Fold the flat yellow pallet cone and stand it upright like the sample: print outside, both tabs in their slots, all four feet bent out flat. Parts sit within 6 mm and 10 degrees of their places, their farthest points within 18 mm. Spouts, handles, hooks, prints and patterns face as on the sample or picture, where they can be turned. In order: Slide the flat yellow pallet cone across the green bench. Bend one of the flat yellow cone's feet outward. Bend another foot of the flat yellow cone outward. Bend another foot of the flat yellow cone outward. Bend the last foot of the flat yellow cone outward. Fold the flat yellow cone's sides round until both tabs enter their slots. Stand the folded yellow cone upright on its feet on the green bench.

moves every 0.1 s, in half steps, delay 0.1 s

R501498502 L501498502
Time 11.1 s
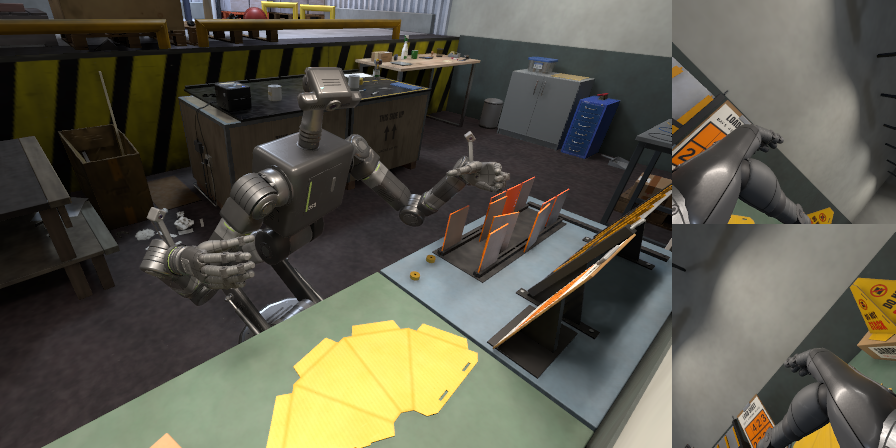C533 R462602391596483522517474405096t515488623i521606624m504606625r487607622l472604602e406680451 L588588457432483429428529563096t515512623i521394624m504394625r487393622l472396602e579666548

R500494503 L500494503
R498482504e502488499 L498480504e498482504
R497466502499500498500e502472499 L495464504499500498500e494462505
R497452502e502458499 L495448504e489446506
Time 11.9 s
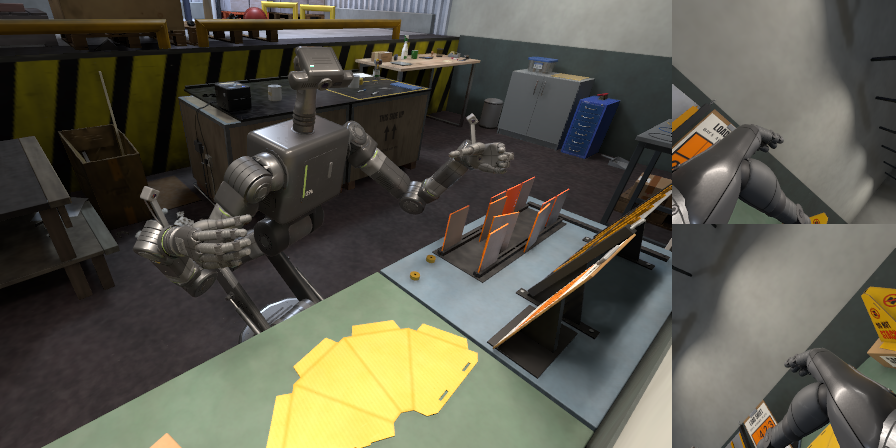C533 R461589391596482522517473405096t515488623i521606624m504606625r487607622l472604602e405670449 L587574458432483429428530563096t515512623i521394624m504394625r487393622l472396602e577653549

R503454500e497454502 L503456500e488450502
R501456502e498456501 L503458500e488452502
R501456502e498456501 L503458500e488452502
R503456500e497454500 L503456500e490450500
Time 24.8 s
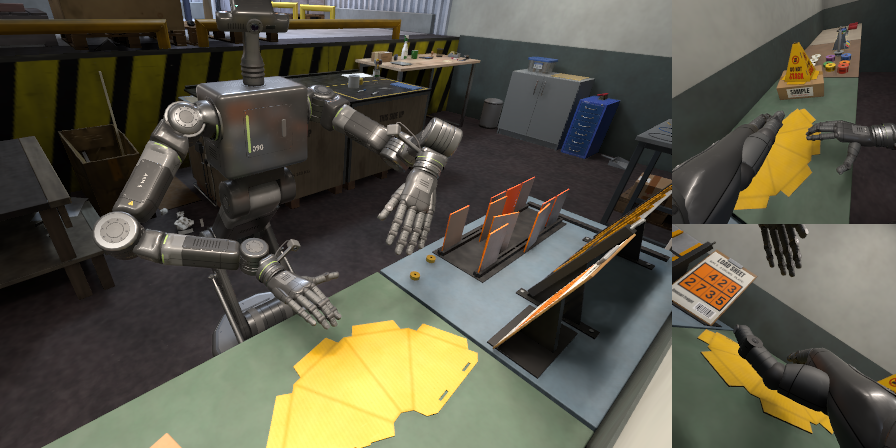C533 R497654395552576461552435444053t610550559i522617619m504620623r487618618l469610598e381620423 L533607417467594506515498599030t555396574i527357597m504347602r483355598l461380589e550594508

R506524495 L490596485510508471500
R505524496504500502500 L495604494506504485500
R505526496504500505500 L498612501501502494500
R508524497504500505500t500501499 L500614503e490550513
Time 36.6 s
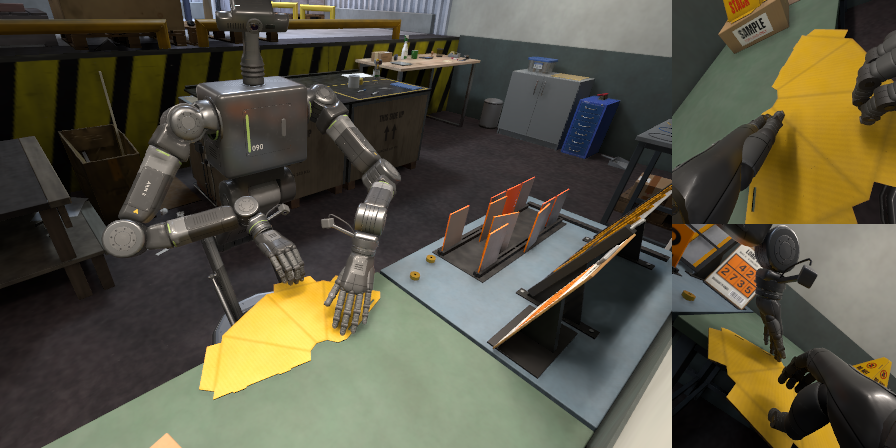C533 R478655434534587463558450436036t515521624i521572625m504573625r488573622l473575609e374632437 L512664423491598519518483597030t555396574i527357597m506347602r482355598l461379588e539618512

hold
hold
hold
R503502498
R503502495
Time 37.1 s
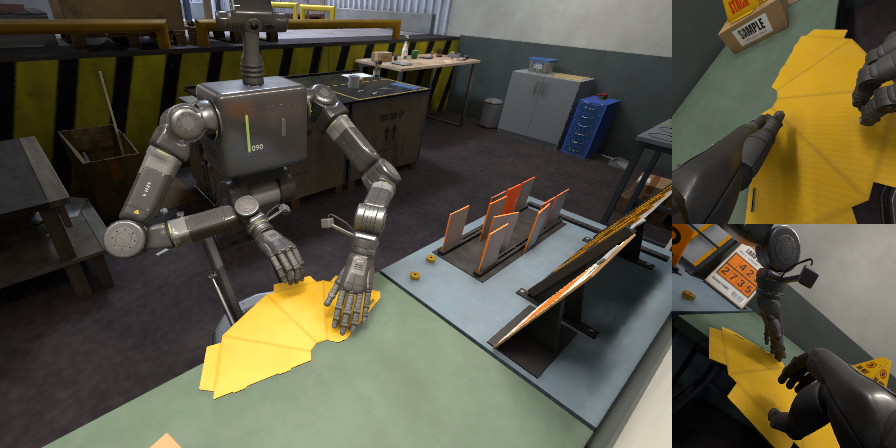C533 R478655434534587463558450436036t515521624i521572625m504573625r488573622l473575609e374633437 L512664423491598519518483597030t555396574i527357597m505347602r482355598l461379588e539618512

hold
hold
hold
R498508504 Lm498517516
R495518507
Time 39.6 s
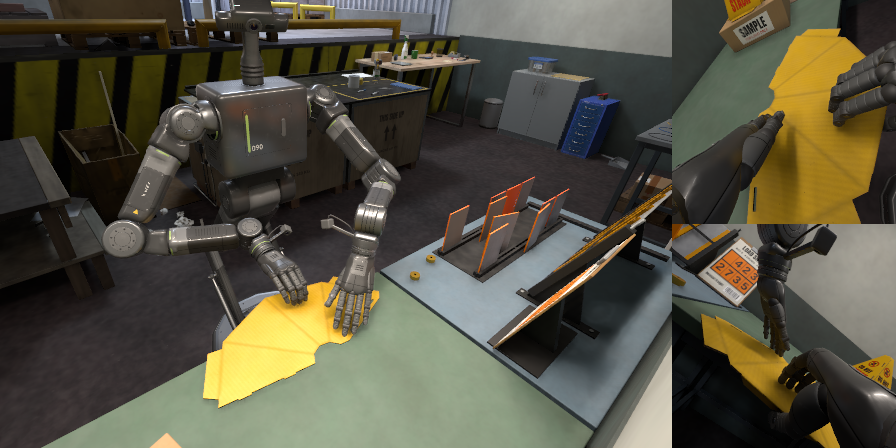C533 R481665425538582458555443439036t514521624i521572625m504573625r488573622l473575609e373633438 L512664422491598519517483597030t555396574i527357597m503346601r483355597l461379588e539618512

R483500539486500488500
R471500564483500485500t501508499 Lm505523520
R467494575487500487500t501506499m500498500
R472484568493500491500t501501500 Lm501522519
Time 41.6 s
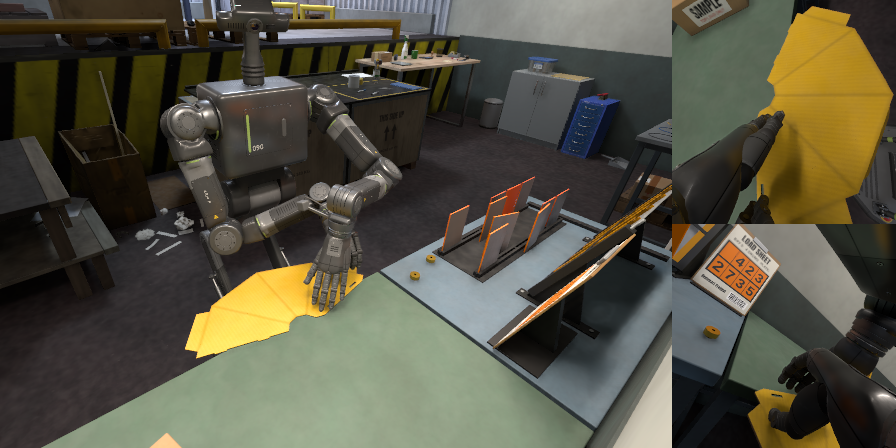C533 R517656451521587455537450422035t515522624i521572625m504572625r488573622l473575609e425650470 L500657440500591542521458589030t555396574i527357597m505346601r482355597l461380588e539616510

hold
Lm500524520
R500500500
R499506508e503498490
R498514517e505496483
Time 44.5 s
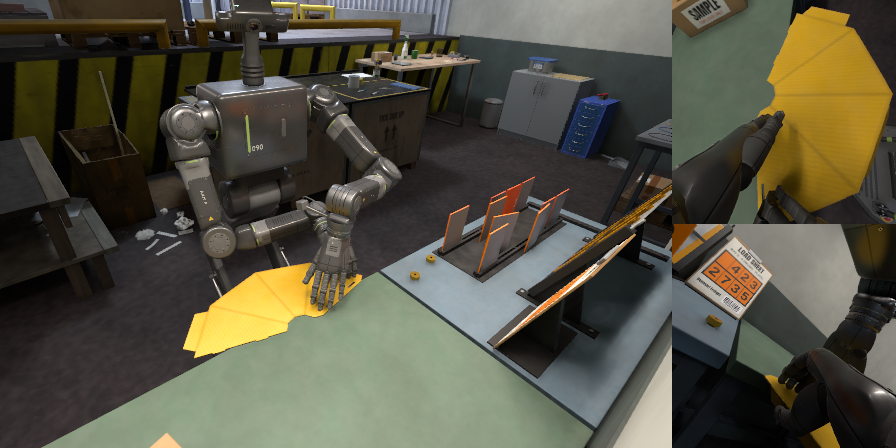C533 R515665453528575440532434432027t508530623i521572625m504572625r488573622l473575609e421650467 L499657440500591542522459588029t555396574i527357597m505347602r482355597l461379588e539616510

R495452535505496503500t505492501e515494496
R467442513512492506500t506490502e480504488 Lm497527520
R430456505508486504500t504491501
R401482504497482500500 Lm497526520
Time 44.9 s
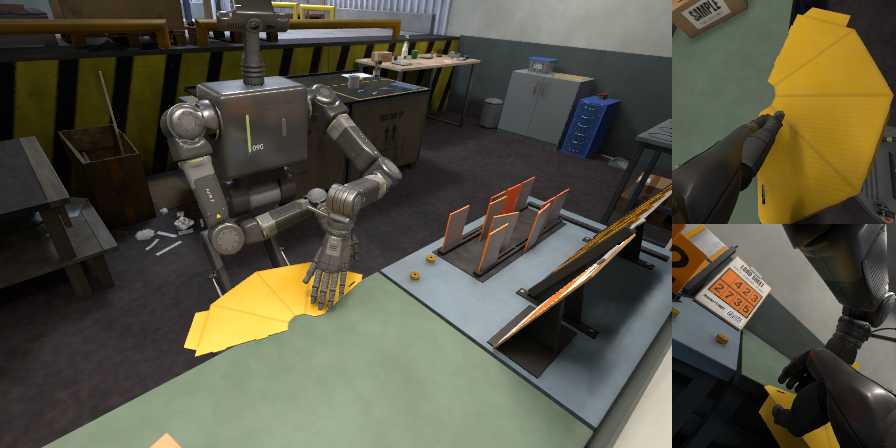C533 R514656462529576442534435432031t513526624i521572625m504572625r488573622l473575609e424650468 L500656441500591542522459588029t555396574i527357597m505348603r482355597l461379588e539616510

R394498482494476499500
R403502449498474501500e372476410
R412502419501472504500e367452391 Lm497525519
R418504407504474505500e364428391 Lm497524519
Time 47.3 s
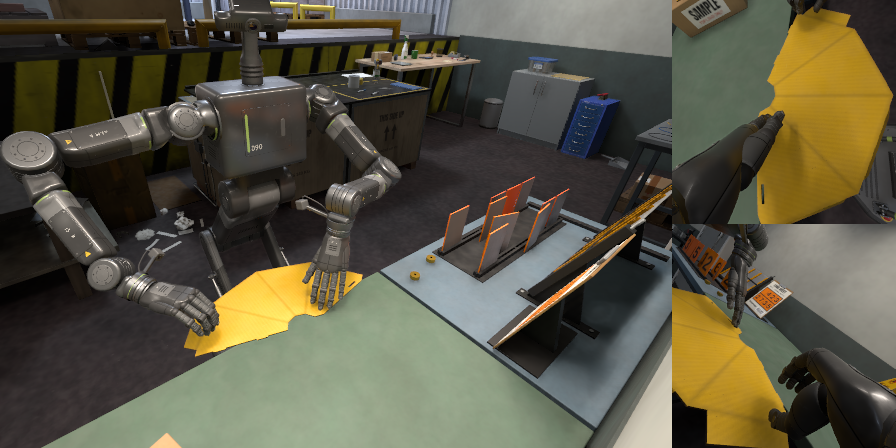C533 R431656387550586489585449483036t515521624i521572625m504572625r488573622l473575609e340579432 L499656441501591542521459588029t555396574i527357597m504348603r482355597l460379588e540616511

Lm498517514
hold
Lm498517514
Lm498517515
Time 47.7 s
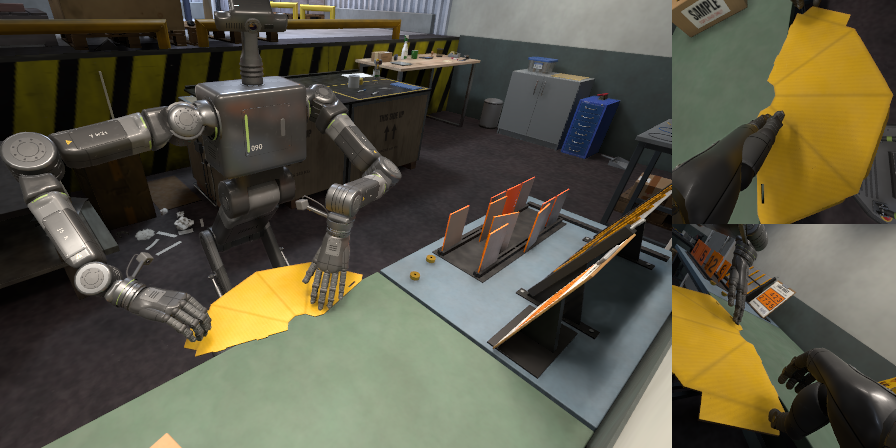C533 R430656387549586491585450484036t515521624i521572625m504572625r488573622l473575609e341579432 L499657441501591542521459588029t555396574i527357597m505347602r482355597l460379588e540616511

R502502499 Lm498518516
R500508503
R499518506 Lm498517515
R499530506
R501536502499500498500
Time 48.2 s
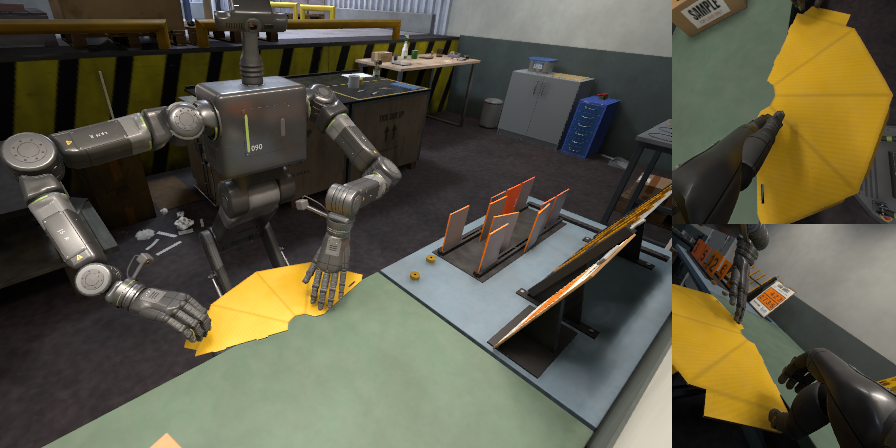C533 R430657388549586491585450484036t515521624i521572625m504572625r488573622l473575609e341579432 L499657441501591542521458588029t555396574i527357597m505347602r482355597l460379588e540616511

R508536501499500493500
R516532500499500486500
R524524501498500484500t500496501 Ll500501500
R528518503496500485500t501496501
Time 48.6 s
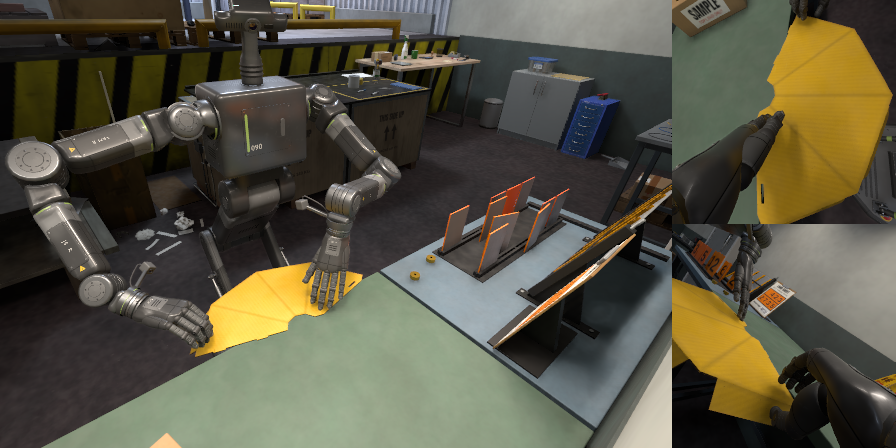C533 R430663388553584490582446484033t515524623i521572625m504572625r488573622l473575609e342584431 L499657441501591542521458588029t555396574i527357597m504347602r482355597l460379588e540616510

R535508503498500491500 Lm498516515
R538504503500500497500t502499501 Ll499496495
R540498502501500502500
R535498503501500504500t503504500
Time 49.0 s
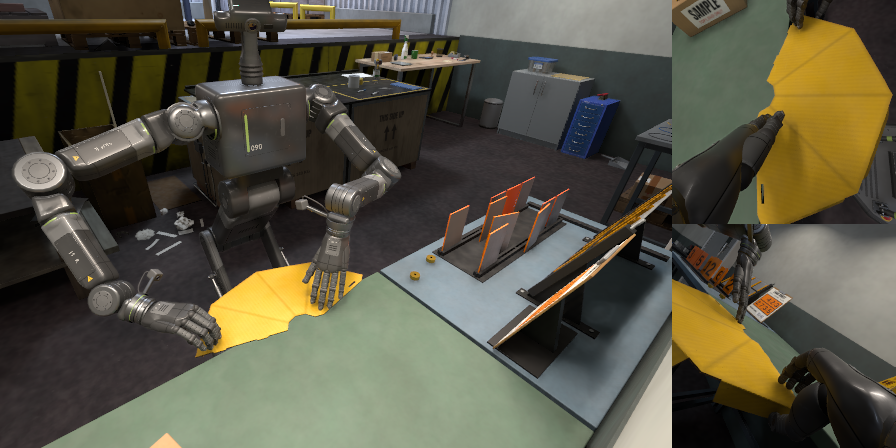C533 R436665388558581489579441485041t513516625i521572625m504572625r488573622l473575609e345590430 L499656441501591542521458588029t555396574i527357597m504347603r482355597l461381590e540616511

R527496502t504507500
Rt504508500
R511496501t503509499
Rt503510499 Lm499515514
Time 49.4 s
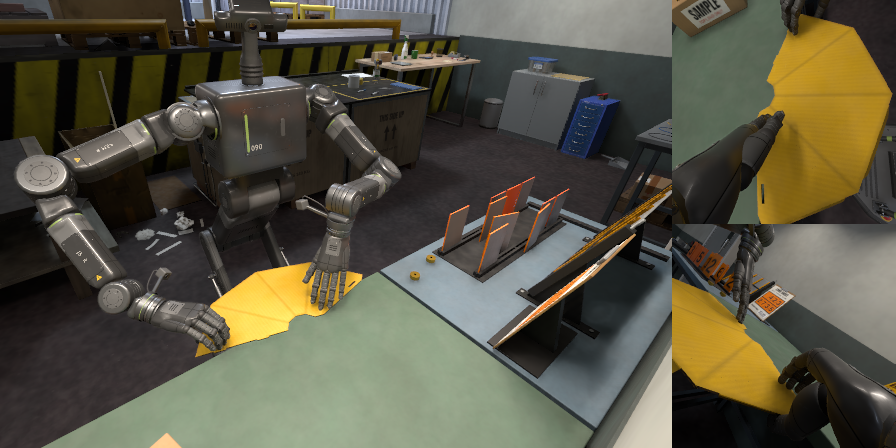C533 R439665389556582489581443485041t514516625i521572625m504572625r488573622l473575609e345590429 L499656441501591542521458588029t555396574i527357597m504347603r482355597l461380589e540616511

Rt504510499
R511498501t504510499
hold
R508498501t504510499
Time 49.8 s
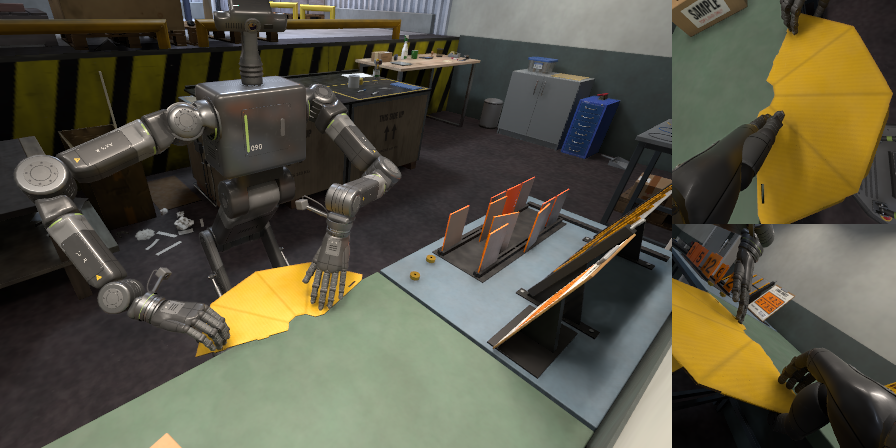C533 R439665389556582489580443485038t515519625i521572625m504573625r488573622l473575609e345590429 L499656441501591542521458588029t555396574i527357597m504347603r482355597l461380589e540616511

R494498502501500494500
R474500500500500487500 Lm500515513
R446502497498500481500t503509499m501499500
R424504491497500480500
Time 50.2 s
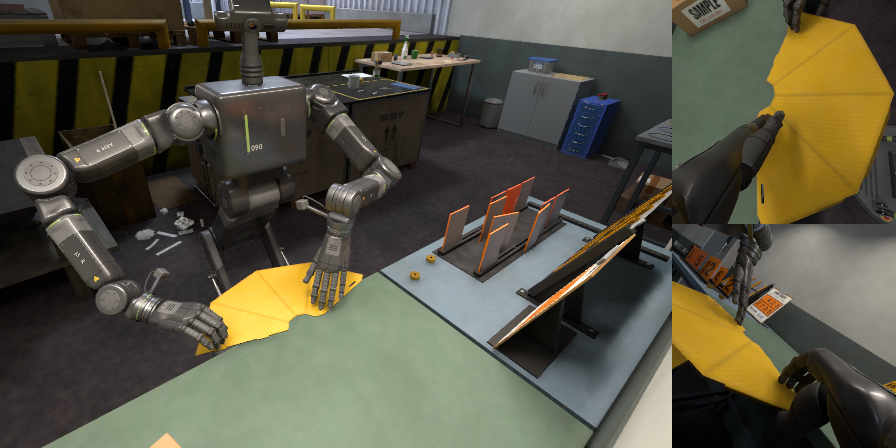C533 R437665389560579489578439485034t517524624i521572625m504574626r488573622l473575609e345590430 L500657441501591542521458588030t555396574i527357597m504347602r482355597l461380589e540616511

R412508489498504481500t500503499m500498499
R413516490499510483500t498496500
R412530489502522486500t497493501 Lm499515514
R413542487504532486500m500501500
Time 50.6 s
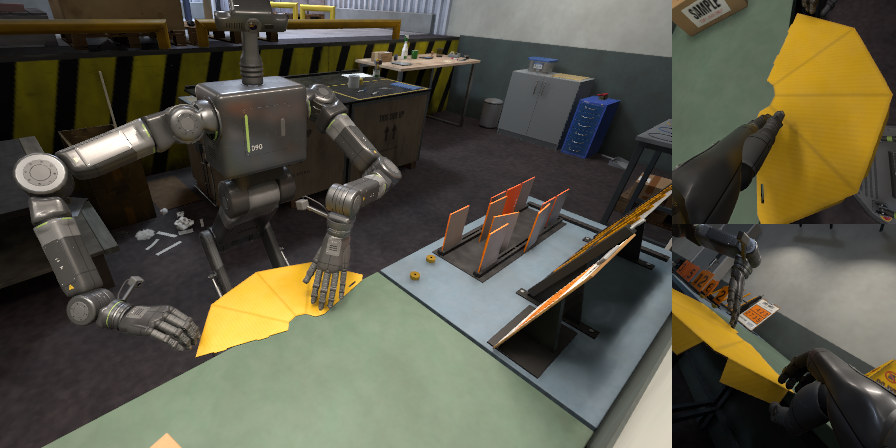C533 R421666387569571485569429484029t517528624i521572625m504572625r488573622l473575609e342589432 L500657441501591542521458588030t555396574i527357597m504347602r482355597l461380589e540616511

R422546488506532488500t499496500
R434540488504528489500
R460524491501518494500
R486510496
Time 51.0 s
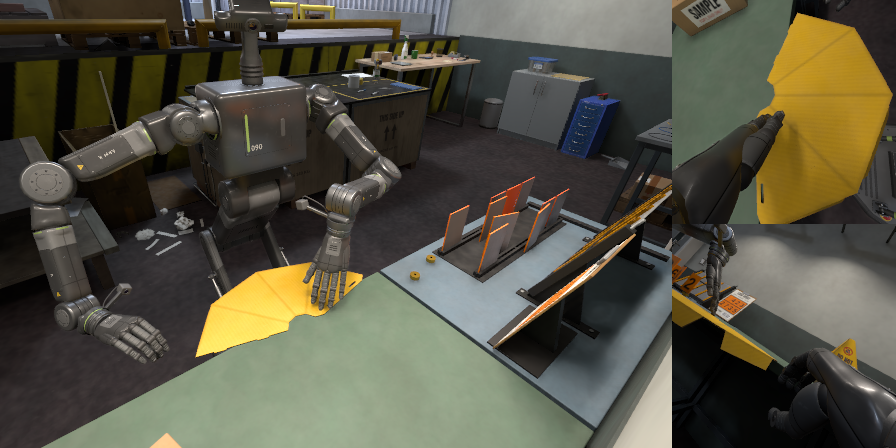C533 R404674385571565473557424470036t515522624i521572625m504573625r488573622l473575609e342595435 L500657441501591543521458588030t555396574i527357597m504347602r482355597l461380589e540616511

R502502499501502502500
Re503496495
hold
Lm499515514
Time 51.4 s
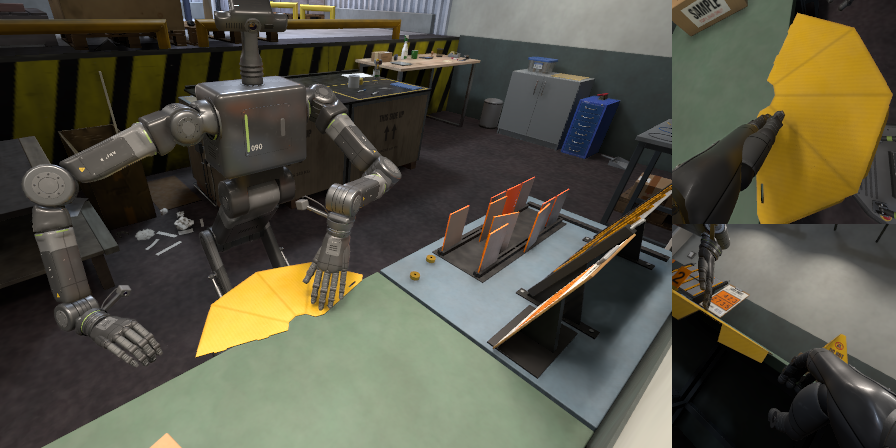C533 R402675384571564470556424467036t515521624i521572625m504573625r488573622l473575609e342595435 L500657441501591543521458588030t555396574i527357597m504347602r482355597l461380589e540616511

hold
hold
R508502497503502500500
R515506496509504498500
R526512497516508495500
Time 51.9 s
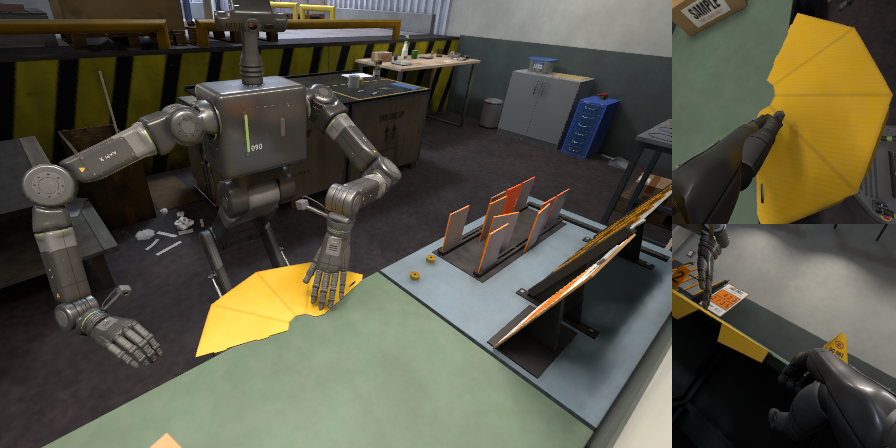C533 R403675384570565470555424466036t515521624i521572625m504573625r488573622l473575609e342595435 L500657441501591543521458588030t555396574i527357597m504347602r482355597l461380588e540616511

R535516495524512491500e502524506
R542520495531516488500e502530512
R547524495540518486500e503534513
R553526496548522483500e504538518
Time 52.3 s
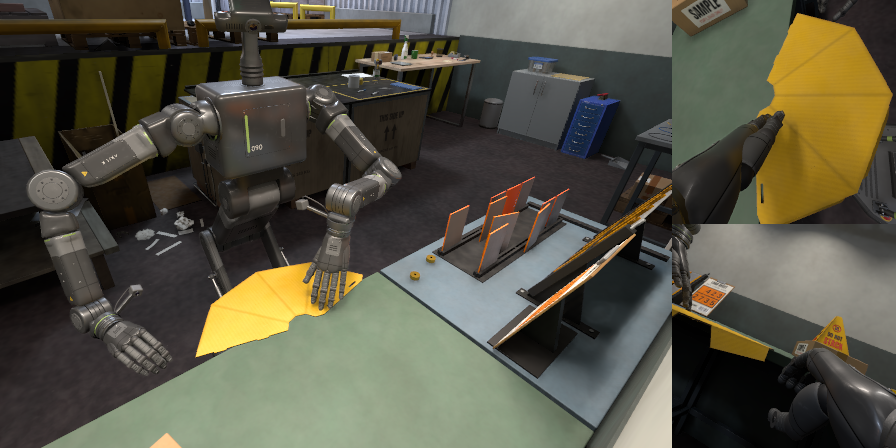C533 R409679384573564476546428448036t515521624i521572625m504573625r488573622l473575609e343599436 L500657441501591542521458588030t555396574i527357597m504347602r482355597l461380588e540616511

R556528496553526480500e503540520 Lm499515515
R554528498559528478500e503542526
R550526499566530473500e501546533
R544524501572534471500e498546540
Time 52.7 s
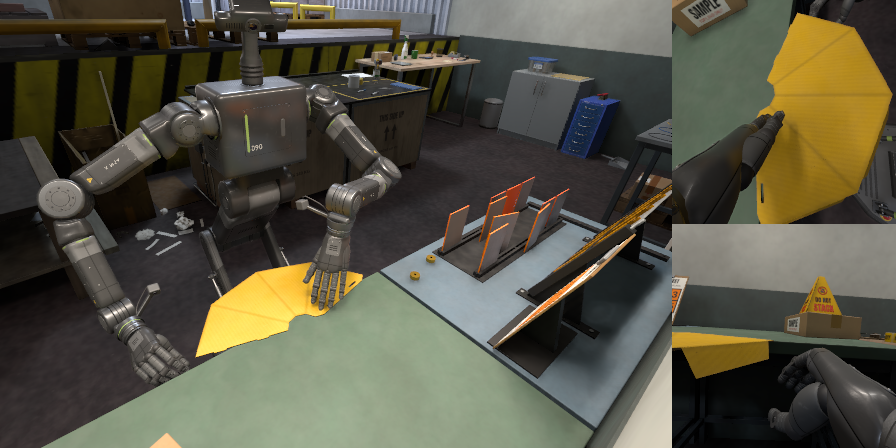C533 R420684384579560487525449418036t515521624i521572625m504573625r488573622l473575609e343607439 L500657441501590543521458588030t555396574i527357597m504346602r482355597l461380588e540616511

R535520503573536470500e496544544
R528516503576538467500e494542551 Lm499516515
R517514505577538465500e492542555
R505510506578538463500e492538560
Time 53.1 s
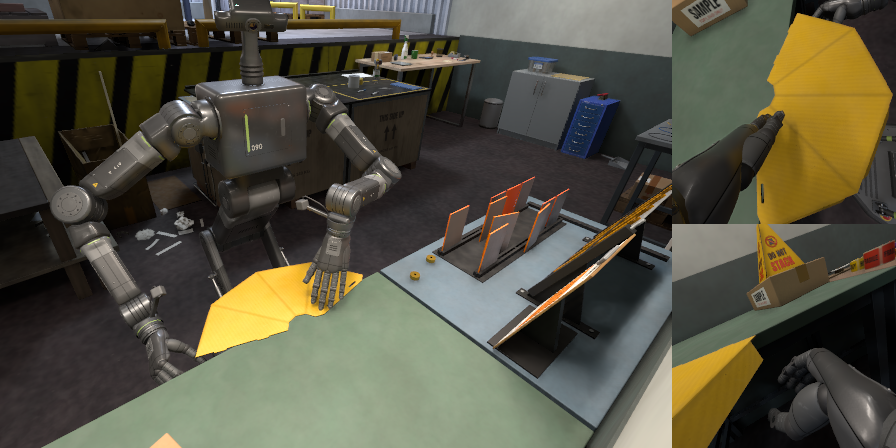C533 R427688384589545493495495400036t515521624i521572625m504573625r488573622l473575609e343616448 L500657441501590543521458588030t555396574i527357597m504347603r482355597l461380588e540616511

R492504506575538463500e490534564 Lm499516514
R479500509574540464500
R467498511571540464500e488524571 Lm499515514
R459492512567538465500e487514564 Lm499514513
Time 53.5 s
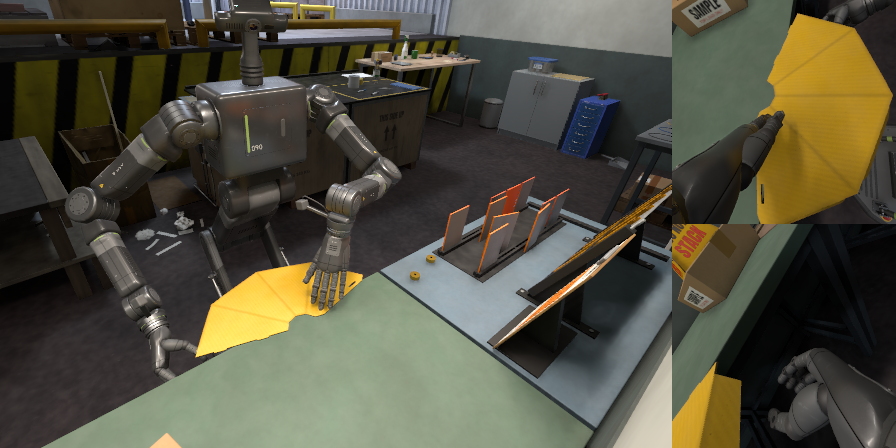C533 R424688386596526487476548416036t515521624i521572625m504573625r488573622l473575609e341623461 L499657441501591542521458588030t555396574i527357597m504347602r482355597l461380588e540616510

R453488512562534469500e488506558
R450488517556532471500e489506563
R447486517550530473500e489502560
R448486518545528477500e490500554
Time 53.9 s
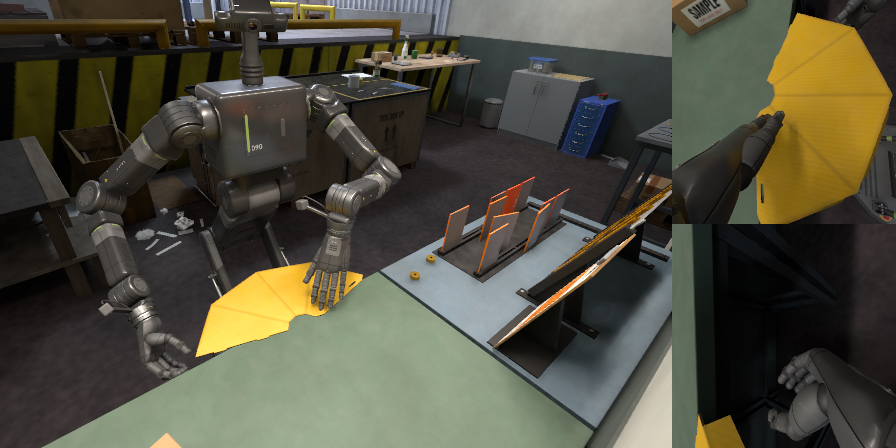C533 R414685389595513472474582450036t515521624i521572625m504573625r488573622l473575609e339626474 L500657441501590543521458588030t555396574i527357597m504346602r482355597l461380588e540616510

R451484516538522480500e493498549 Lm500514513
R457484516530518484500e494498543
R464486513524516489500e496498537
R473490511519512492500e496498527
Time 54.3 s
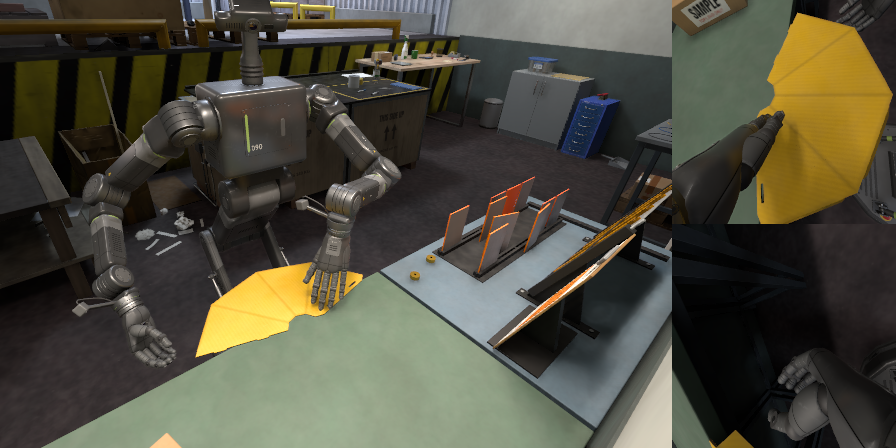C533 R404682392591508460480595476036t515521624i521572625m504573625r488573622l473575609e337625484 L500657441501590543521458588030t555396574i527357597m504346602r482355597l461380588e540616510

R485492507512508493500e498498517 Lm499515513
R492498503e500498510
R500498500e501500504
Re501500502 Lm499516515
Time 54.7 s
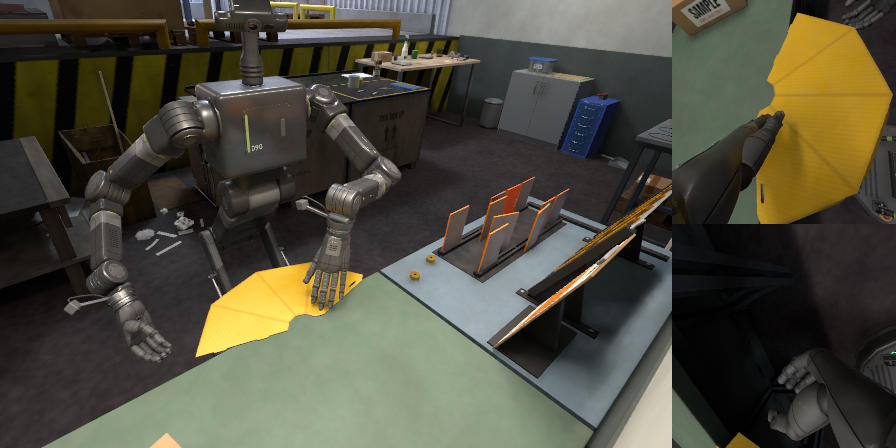C533 R400681393589508456483597484036t515521624i521572625m504573625r488573622l473575609e337625487 L500657441501590543521458588030t555396574i527357597m504347601r482355597l461379588e540616510

hold
hold
R526486507499498493500t500495500i500506500m500505500r500506500l500506500 L505530509516500500500
R551470516500496484500 L505534509510500503500
R574456526500494474500i500504500r500504500 L504538512504500505500
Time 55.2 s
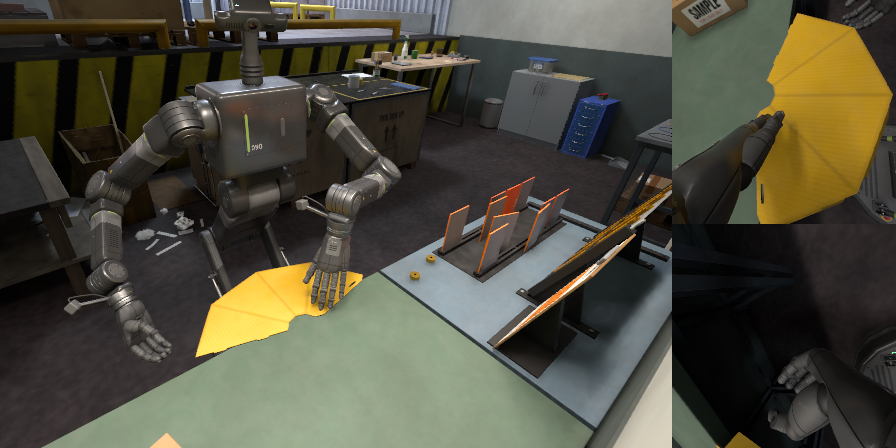C533 R402680394590507456485597483038t515520624i521574625m504574625r488574622l473576609e337625488 L499657441500591542521459589029t555396574i527357597m504347602r482355597l461379588e540616511

R582452529499494473500 L504540512499500506500
R587458526500494474500 L505540509498500507500m500514513
R585468517499496480500 L505540509498500507500
R582480501498498488500 L505540509497502505500
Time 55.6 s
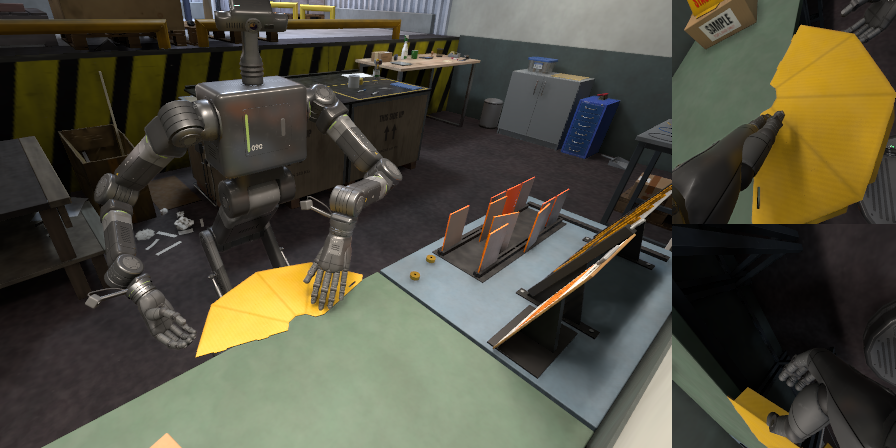C533 R417671399591491460502598483046t515517624i521578625m504578625r488578622l473580609e341629491 L500660441496595530523472593029t555396574i527357597m504349604r482355597l460379588e542620518

R578492492499498496500 L502540509497502505500m499512511
R567494488 L502538509497502505500m499511510e503514523
R551494490 L502534506499500506500m500510510
R529496495 L502528506
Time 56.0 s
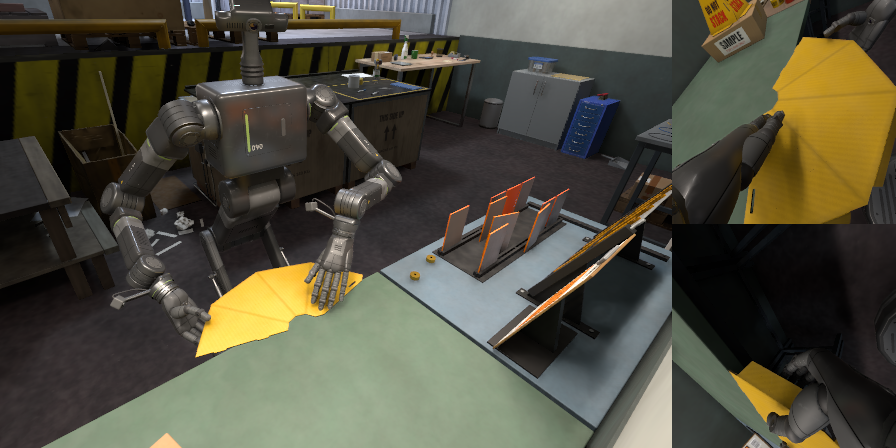C533 R432668399591485461508598482046t515517624i521578625m504578625r488578622l473581609e345634486 L500664441491598517524486596028t555396574i527357597m504349605r482355597l460379588e543625526

Lm500509509
Lm499510510
R502500499
Lm498510509
Lm498509509
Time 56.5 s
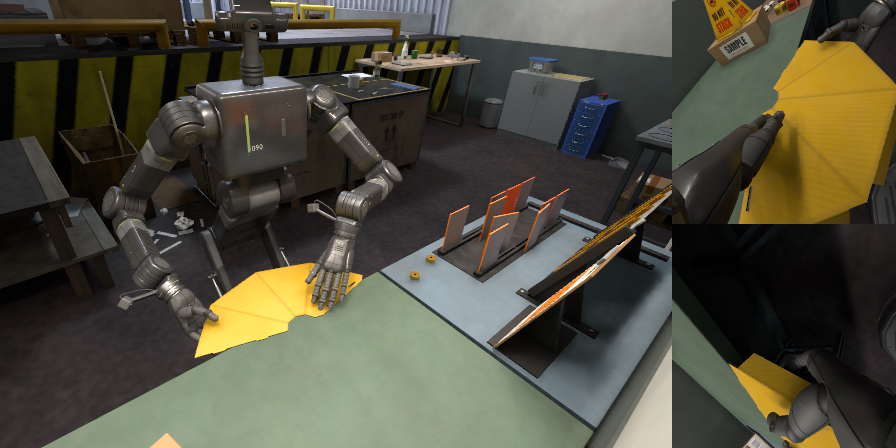C533 R436668398591485461508598482046t515517624i521578625m504578625r488578622l473581609e347635485 L500665441490599513524489596029t555396574i527357597m505347602r482355597l460379588e544626528

R504500499t500506500i500495500m500496500r500495500l500496500 Lm498510509
R508498497
R513498494i500495500m500496500r500495500l500496500
R518496493t500503500i500496500m500496500r500495500l500496500
R518498493t500503500i500496500m500496500r500495500l500496500 Lm498511511
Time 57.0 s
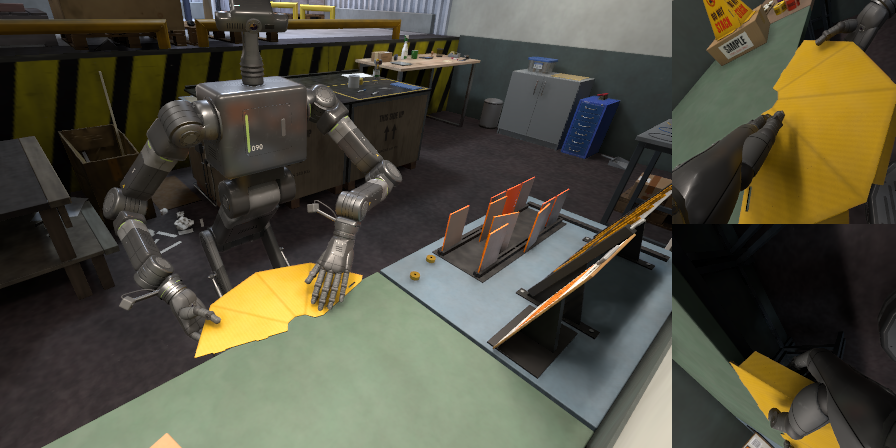C533 R437667398591485461508598482035t515522624i521572625m504573625r488573622l472576609e347636484 L500665441490599514524489596030t555396574i527357597m505347602r482355597l460379588e544626528

R512496496i500496500m500496500r500495500l500496500
Rt500503500i500496500m500496500r500495500l500495500
Rt500503500i500496500m500496500r500495500l500495500
R503498500t500503500i500496500m500496500r500495500l500495500
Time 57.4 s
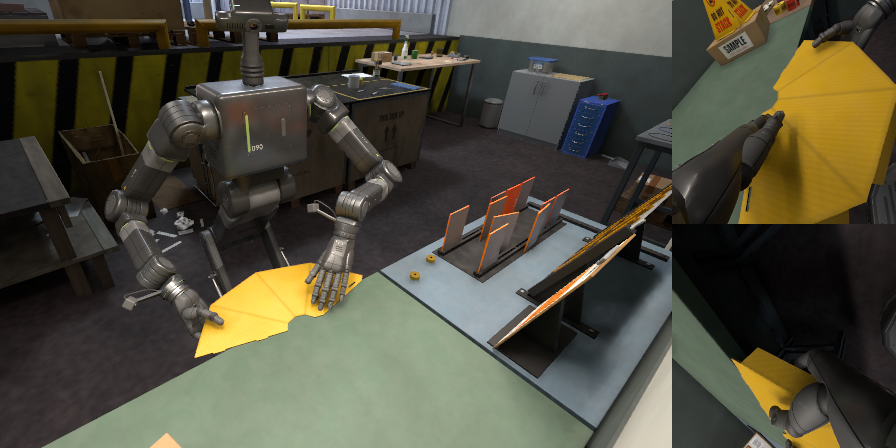C533 R439667397591485461508598482026t515526624i521566625m504567625r488565622l472569609e349637483 L500665441490599514524489596030t555396574i527357597m504347602r482355597l460379588e544626528

Rt500503500i500496500m500496500r500495500l500495500
R502498499t500504500i500496500m500496500r500495500l500495500 L502518503
R502498499i500495500m500496500r500495500l500494500
Rt500504500i500495500m500496500r500495500l500494500
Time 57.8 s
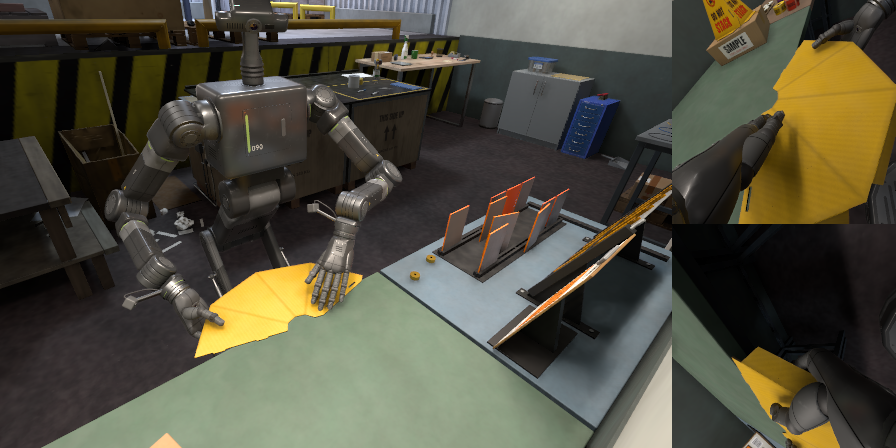C533 R439666397591485461508598482018t515529624i521562625m504563625r488560622l472564609e349637484 L500665441490599514524489596030t555396574i527357597m504347602r482355597l460379588e544626528

R503498498t500504500i500495500m500496500r500495500l500494500
R503498498t500504500i500495500m500496500r500495500l500494500
R503496498t499504500i500495500m500496500r500495500l501494500
Rt499504500i500495500m500496500
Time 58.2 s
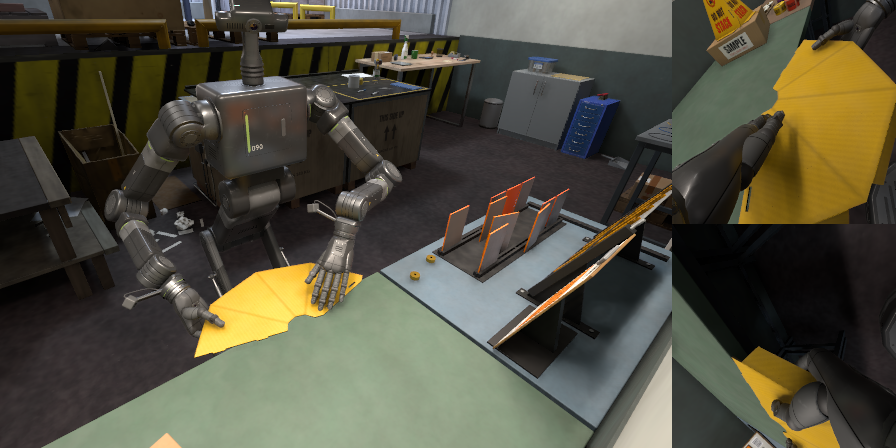C533 R439666397591485461508598482006t515534624i521555626m504557625r488552622l472555610e349637483 L500665441490599513524489596030t555396574i527357597m504347602r482355597l460379588e544626528

R502498499t500504500i500495500m500496500
Rt500499500i500500499m500496500
Rt500502499i500498499m500501500r500499500l500499500 Lm499511512
R502498499t502517494i499491496m500498498r500497500l500497500
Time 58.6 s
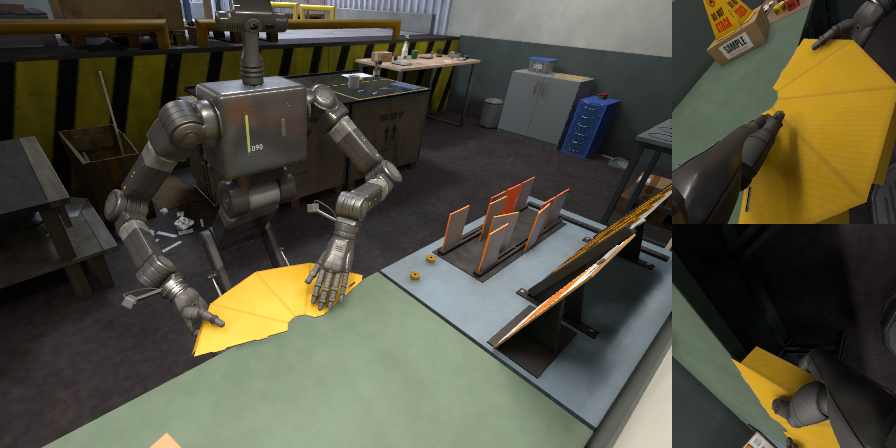C533 R439665397591485461508598482003t515535625i521553626m504553625r488551622l473553609e349637483 L500665441490599513524489596030t555396574i527357597m504347602r482355597l460379588e544626528

R502496499500500503500t504531486i498483493m500494496 Lm498511512
R504486499501500507500t505539478i498477488m501491495 L502516503m498509510
R506474498500500516500t505537479i496476488r501493496 L501514502m498511511
R506462498498500520500t504537479m500494497 L501512502
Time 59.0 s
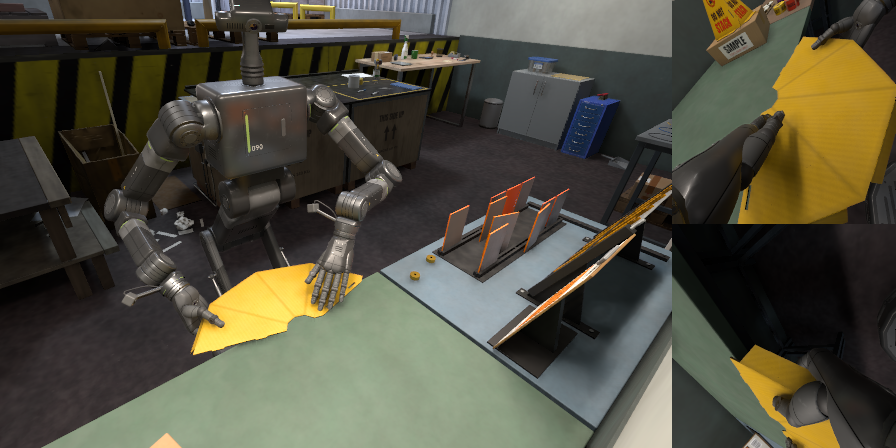C533 R439664397591488461505598482000t516539623i523552626m505551623r487549622l473550610e349637483 L500665441490599514524489596030t555396574i527357597m505346602r482355597l460379588e544626528

R509454498499500524500 L503510500
R510456500499500524500 L503510500m499510510
R507464499498500520500 L503510500
R506478501499500511500 L502510503
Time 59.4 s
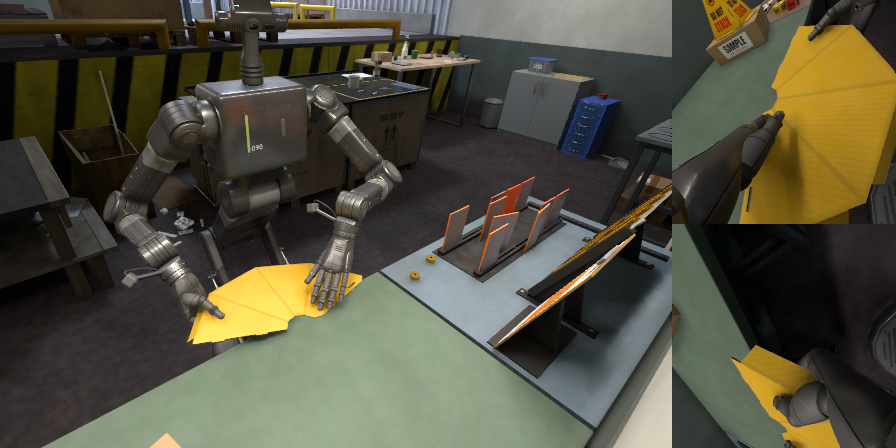C533 R440656397592503461488597481000t516539623i521552626m504551623r487549622l473550609e349637481 L499664441490598515524488596029t555396574i527357597m504348603r482355597l460379588e544625527

R504490499
R504496499501500502500
hold
R503498500
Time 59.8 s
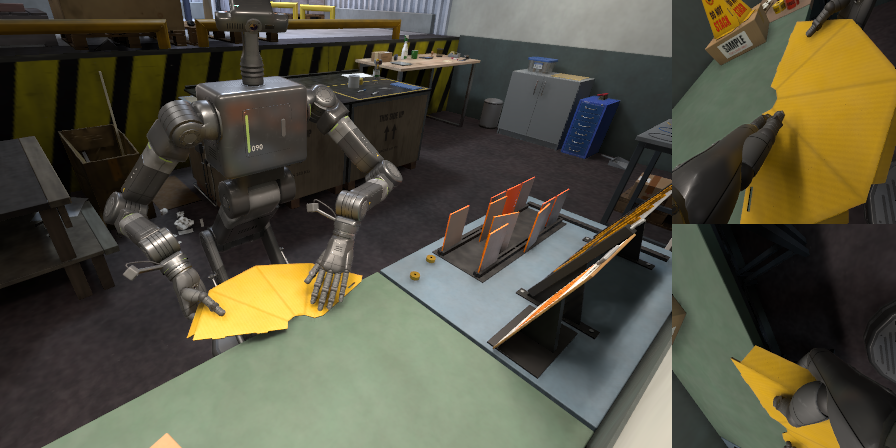C533 R440655397592505461486597481000t516539623i521552626m504551623r487549622l473550609e350637480 L499664441490598515524488596029t555396574i527357597m504348603r482355597l460379588e544625527

Lm499509508
Rt504536479r502493497
hold
L502512503
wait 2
R516494488500496503500 L508512501509496498500
R532490472499490506500 L514512499508492497500m500508508
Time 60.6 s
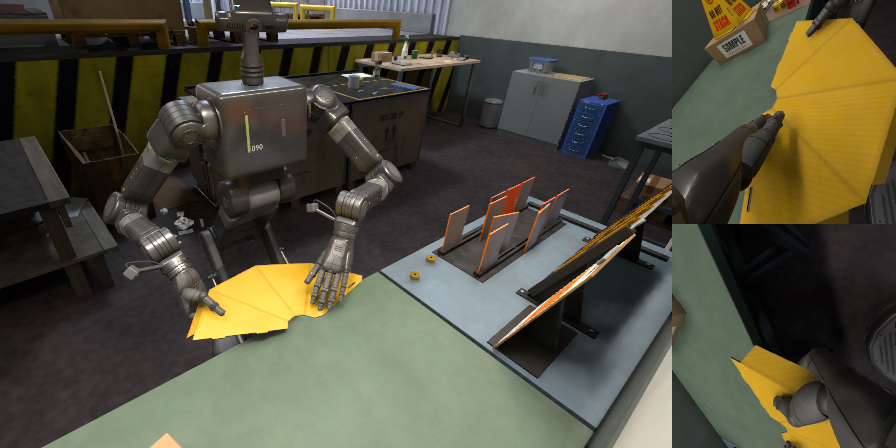C533 R440655397592505461486597481000t515539623i521552626m504551623r487549622l473550609e350637480 L499664441490598515524487596029t555396574i527357597m504348603r482355597l460379588e544625527

R552482453499482508500t503536480i498476487r502492496 L522512495508484497500
R567480439500478510500e532488383 L526512494508480497500
R576478435500474513500 L528512493509478495500
R578478438498474514500 L528510493509476495500
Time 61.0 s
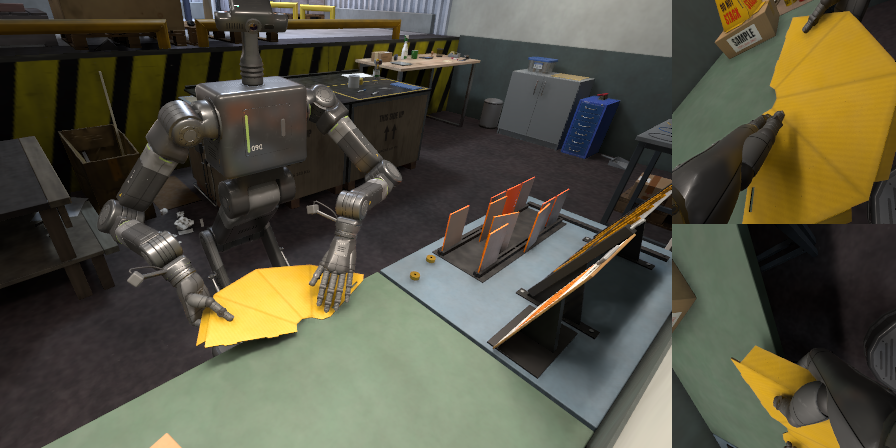C533 R448652390595509471484596478000t515539623i521552626m504551623r487549622l473550609e354637464 L502664440490599514515488598029t555396574i527357597m505348603r482355597l460379588e544625527

R578482441499474511500 L527510492509476495500
R576488442499474506500 L524512491509476495500m498507507
R575494443500474503500 L523512490508476494500
R574496446500476500500 L521512491509476495500
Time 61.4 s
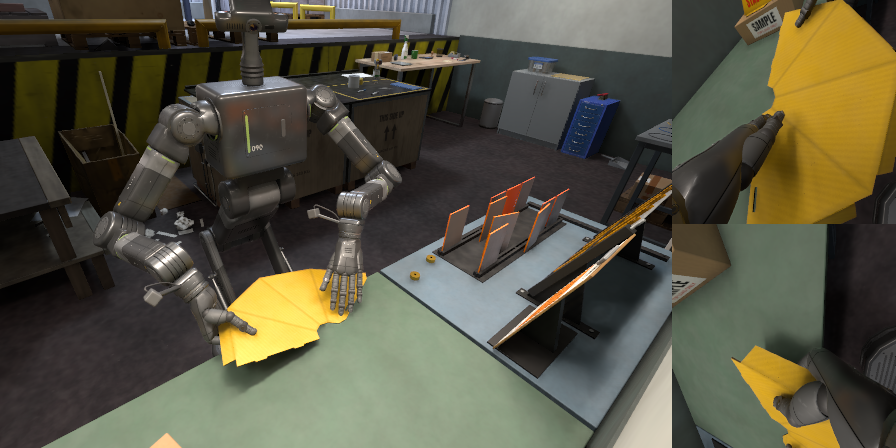C533 R463649378598516489481595474000t515539623i520552626m504551623r488548622l473550609e366633443 L507664437491599512499488599029t555396574i527357597m505348603r482355597l460379588e543626527

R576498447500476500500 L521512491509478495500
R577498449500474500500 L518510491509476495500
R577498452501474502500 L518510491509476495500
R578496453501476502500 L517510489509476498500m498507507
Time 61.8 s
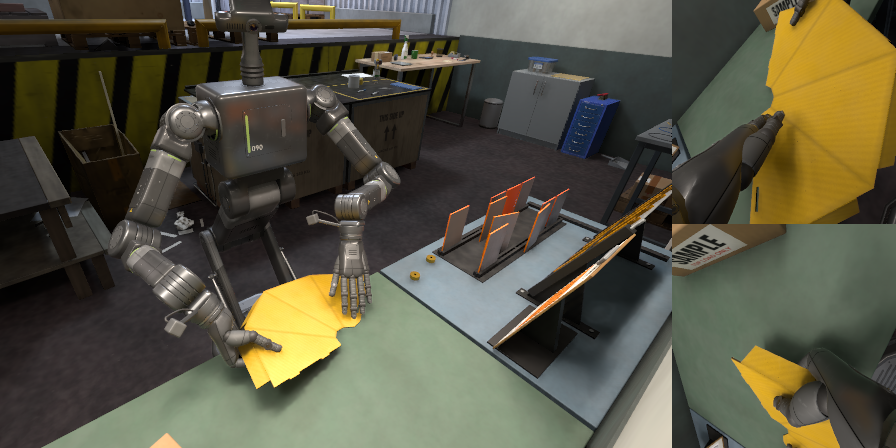C533 R478649367598516507486595471000t515539623i520552625m504551623r488548622l473550609e383631431 L511665435493599511483488598029t555396574i527357597m505347602r482355597l460379588e542626525

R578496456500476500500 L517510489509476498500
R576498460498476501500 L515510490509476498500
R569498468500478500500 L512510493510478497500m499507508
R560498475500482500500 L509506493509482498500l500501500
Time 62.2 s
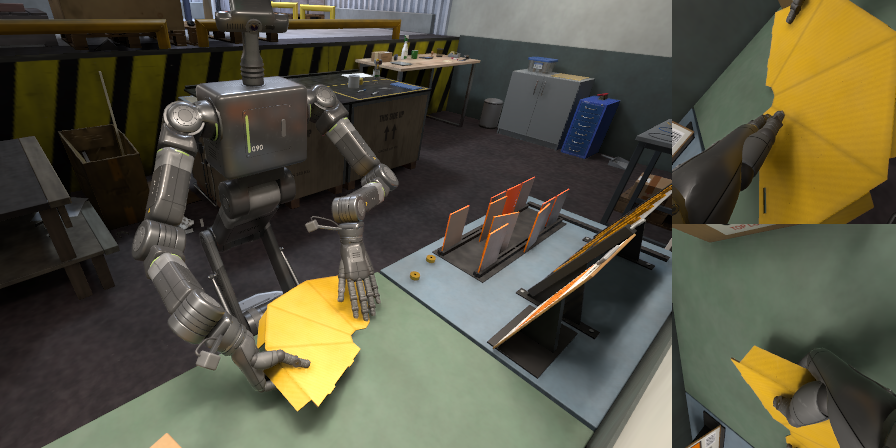C533 R493649359596516524492595469000t515539623i520551625m504550623r488548622l473550609e405622421 L514665431494599511468488594030t555396574i527357597m504347602r482355597l460379588e540626522

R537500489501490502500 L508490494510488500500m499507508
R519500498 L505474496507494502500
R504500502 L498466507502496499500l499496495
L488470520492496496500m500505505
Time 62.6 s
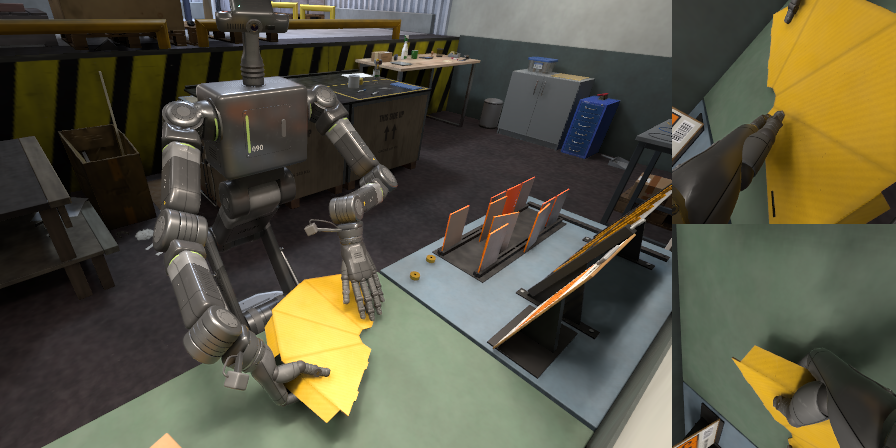C533 R501649355593516533494595469000t516539624i520552625m504550623r488547621l473550609e419612417 L515663430494599512460486590028t555396574i527357597m503351607r482355597l461382591e538625519

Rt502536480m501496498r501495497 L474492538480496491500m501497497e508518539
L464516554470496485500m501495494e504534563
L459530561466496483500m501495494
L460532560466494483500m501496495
